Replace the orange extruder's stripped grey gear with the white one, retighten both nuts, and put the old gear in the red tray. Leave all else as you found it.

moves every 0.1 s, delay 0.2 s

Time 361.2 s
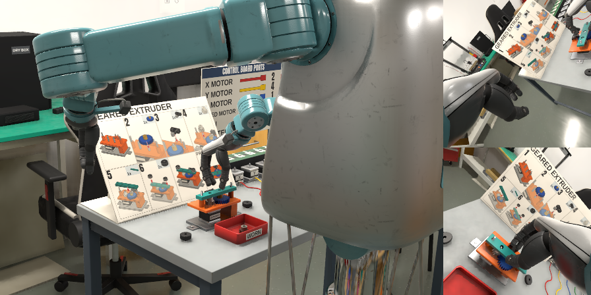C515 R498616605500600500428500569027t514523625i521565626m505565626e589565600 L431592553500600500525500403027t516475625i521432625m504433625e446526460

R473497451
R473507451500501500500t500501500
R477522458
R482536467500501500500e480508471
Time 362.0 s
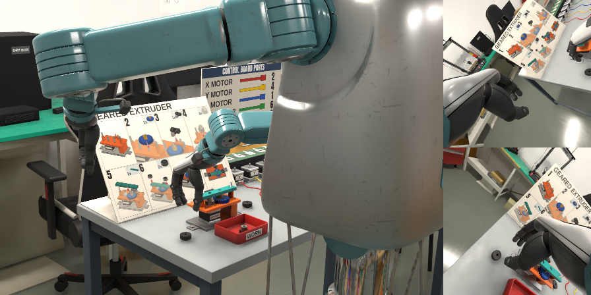C515 R482623576500600500430500571038t515520625i521573626m505573626e569570582 L430592553500600500525500403027t516475625i521432625m504433625e446526460

R501509499
R501504500
R500501501
hold
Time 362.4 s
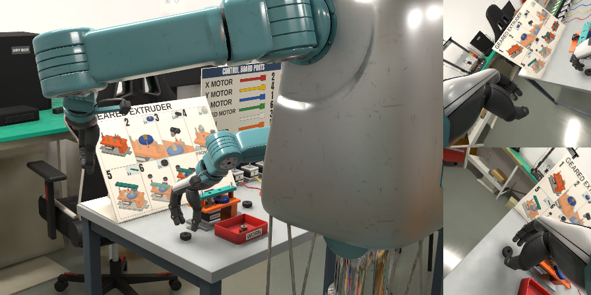C515 R482633574500600500430500571038t515520625i521573626m505573626e569571578 L431592553500600500525500403027t516475625i521432625m504433625e446526460

hold
R499503502
R498508504
R498513504
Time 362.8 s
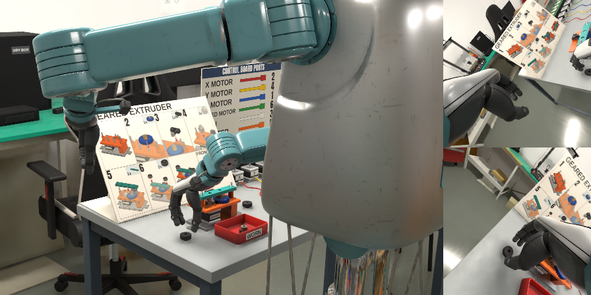C515 R482634575500600500430500571038t515520625i521573626m505573626e569571578 L431592553500600500525500403027t516475625i521432625m504433625e446526460

R498515503
R499513501
R500509500
R500505500
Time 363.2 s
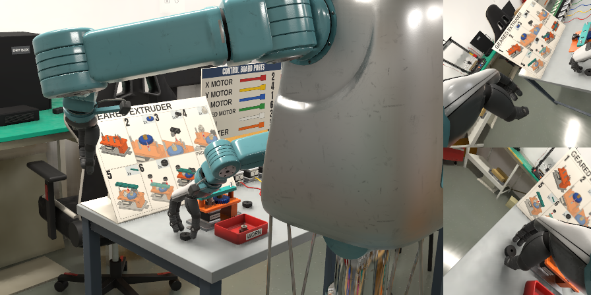C515 R481639576500600500430500571038t515520625i521573626m505573626e567571577 L430592553500600500525500403027t516475625i521432625m504433625e446526460

R500502500
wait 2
Rt500506500i500493500m500494500
hold
Rt500506500i500493500m500494500
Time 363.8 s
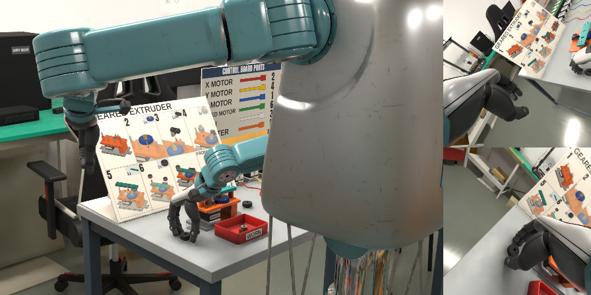C515 R481641576500600500430500571038t515520625i521573626m505573626e567571576 L431592553500600500525500403027t516475625i521432625m504433625e446526460

Rt500505499i500493499m500494499
Rt500505500i500493500m500494500
Rt500500499i500498500m499494500
Rt500502499i500497499m500500499
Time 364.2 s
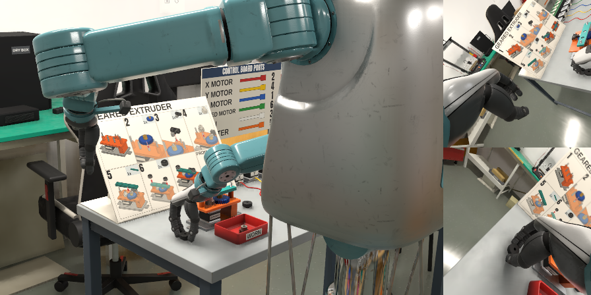C515 R481641576500600500430500571024t515527625i521565626m505566626e567571576 L431592553500600500525500403027t516475625i521432625m504433625e446526460

Rt501508498i500495498m500499499
Rt501514497i499492497m500499498
Rt501515496i499491497m500497498
R500496500m500496498
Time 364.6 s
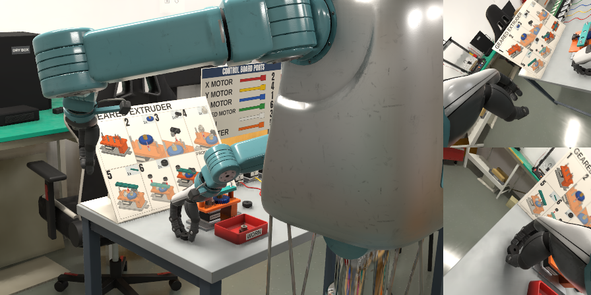C515 R481641576500600500430500571022t515526624i521563626m504563625e567571576 L431592553500600500525500403027t516475625i521432625m504433625e446526460

R500489500t502513497m500496499
R500477500500499500500
R500464500500495500500
R501455502500492500500e507491525
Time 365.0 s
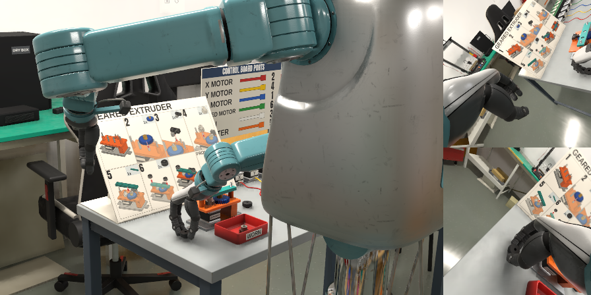C515 R481639576500600500430500571020t514528624i521563625m504563625e567571576 L430592553500600500525500403027t516475625i521432625m504433625e446526460

R503451506500490500500e507487529
R505452511500488499500
R508458518500486499500
R512471527499486499500 L500500500
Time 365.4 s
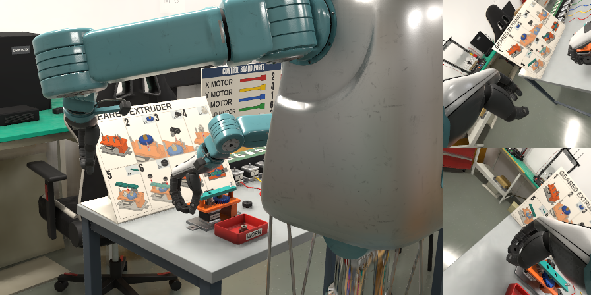C515 R481621577499600500423499564020t515528624i521563625m504563625e570568586 L431592553500600500525500403027t516475625i521432625m504433625e446526460

R516486536499487500500
R516500536500489500500
R513512529500490500500
R508517519500492500500
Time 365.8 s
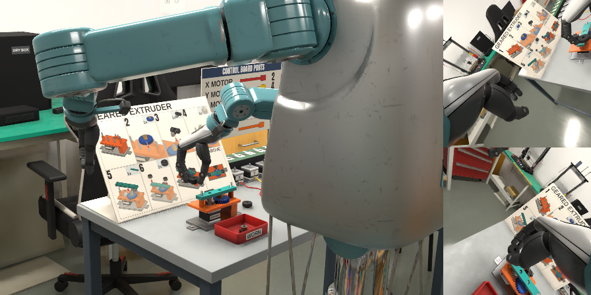C515 R486609588500600500412500548020t515528624i521563625m504563625e578563598 L430592553500600500525500403027t516475625i521432625m504433625e446526460

R504516509500495500500
R501511502
hold
hold
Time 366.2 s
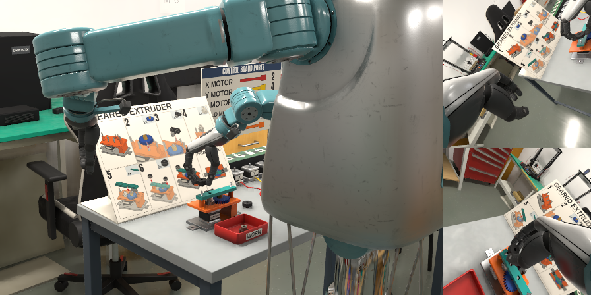C515 R490614597500600500407500537020t515528624i521563625m504563625e584561603 L430592553500600500525500403027t516475625i521432625m504433625e446526460

hold
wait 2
R500502499
R500504499500501500500
R500504499500508500500e497503497
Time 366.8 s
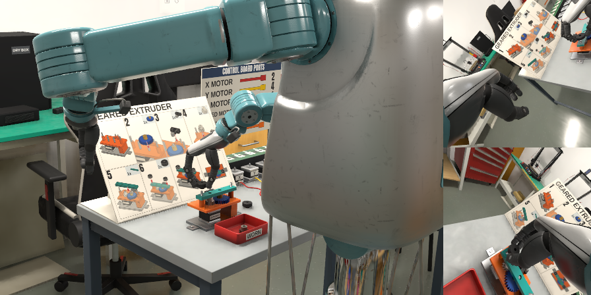C515 R490615597500600500407500537020t515528624i521563625m504563625e584562602 L430592553500600500525500403027t516475625i521432625m504433625e446526460

R500504500500515500500
R499504500500518500500
R499506500500519500500
R500506500500519500500
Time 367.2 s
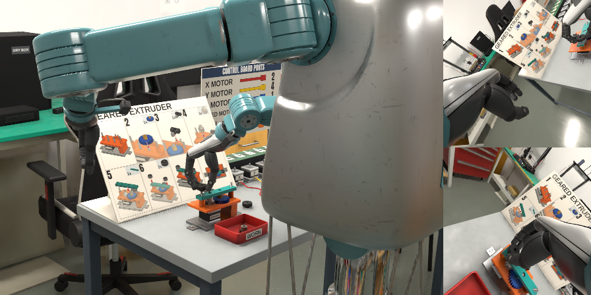C515 R490617596500600500413500550020t515528624i521563625m504563625e583563601 L430592553500600500525500403027t516475625i521432625m504433625e446526460

R500505500500518500500
R500503500500512500500
hold
hold
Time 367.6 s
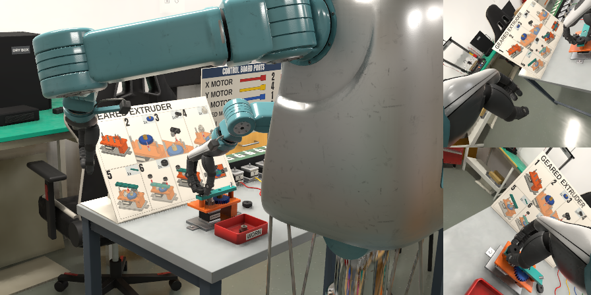C515 R490619596499600500429500570020t514528624i521563625m504563625e580567595 L430592553500600500525500403027t516475625i521432625m504433625e446526460

Rt501510497i500493498m500497499
Rt500503500i500498500m500499500
Rt500499500i500501500m500501500
R501501499t500499500i500501500m500502500
R505499495t500498500i500502500m500502500
R510498492t500498500i500502500m500502500
R516498496t500495500i499505500m500505500
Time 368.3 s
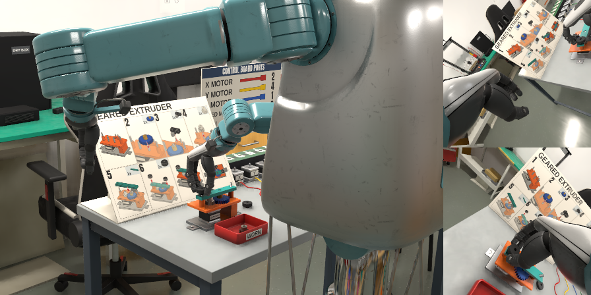C515 R490619596499600500431500572023t514526624i521565626m504564625e579568594 L430592553500600500525500403027t516475625i521432625m504433625e446526460

R521500502t501495500i499504499m500505499
R522500502i499499498m501504498
R519500497i499493498m501503500e515500506
R510500488i499491498m501500500e506501501
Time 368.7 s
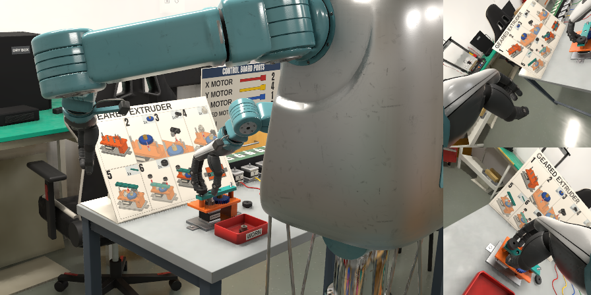C515 R494618596499600500430499572039t514522624i522580627m504571626e584569595 L430592553500600500525500403027t516475625i521432625m504433625e446526460

R501500482i500492498m500499500
R491500479i501495499
R482500476i501496500
R476499480i501502501
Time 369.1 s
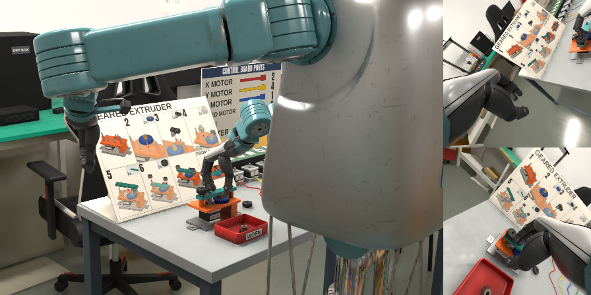C515 R500618593500600500431500573039t515520624i519574624m505574625e588569596 L431592553500600500525500403027t516475625i521432625m504433625e446526460

R474500486i501503502
R478502498i501503501m501508503
R486502509m501509503
R497501517m500506502
